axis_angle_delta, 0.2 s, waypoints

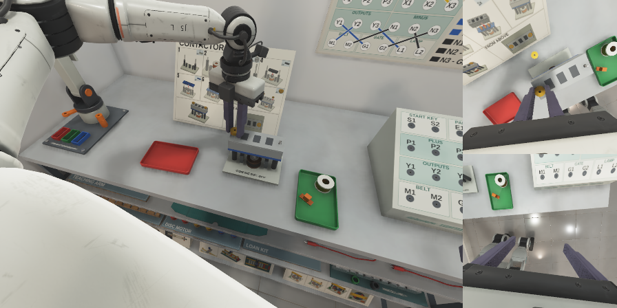R 350 -267 254, 0 0 -100, 0 -100 0, 128. L 514 238 143, 0 0 -100, -13 -99 0, 26. Base. Head 29 49. Camera 138 38 532, 57 32 -76, 49 -87 0

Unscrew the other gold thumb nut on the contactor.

right position: 0.0 0.0 0.0
left position: 0.0 0.0 0.0; rotation: 0.00 0.00 1.00 28.5; gripper: 0.0
base: 0.0 0.0 0.0
head: -0.1 0.0
